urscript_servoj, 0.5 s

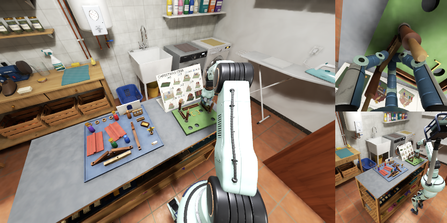R joints 38 46 71 -3 55 -122, 465 -413 82, -4 -11 -99, 8 99 -11, 4, tips 0 -14 147, 7 6 145, -6 6 146. Torso joints 292. Base. Camera 41 171 684, 60 -33 -73, -48 -87 0
servoj([0.6698, 0.7987, 1.2453, -0.0464, 0.9673, -2.1279])
rq_move(247)
set_thumb([0.000, -0.014, 0.147])
set_index([0.007, 0.006, 0.145])
set_middle([-0.006, 0.006, 0.146])
set_torso([0.292])
set_base([0.000, 0.000, 0.0000])

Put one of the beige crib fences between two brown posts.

rq_move(221)
set_thumb([0.000, -0.023, 0.147])
set_index([0.015, 0.010, 0.146])
set_middle([-0.015, 0.010, 0.146])
set_base([0.000, 0.000, 0.0001])
